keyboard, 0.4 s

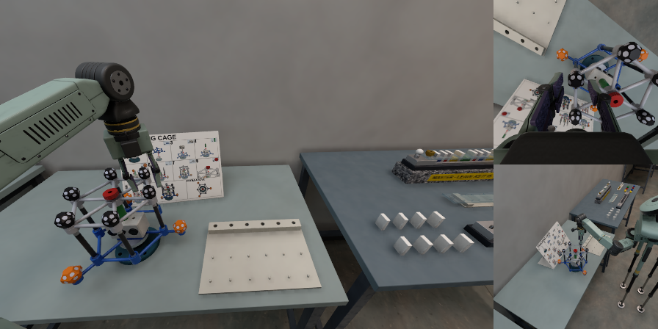R -272 307 382, 0 100 0, -84 0 -54, 43. Base. Camera 580, 0 55 83, 100 0 0

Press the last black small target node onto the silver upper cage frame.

> d39 r20 s11 z40
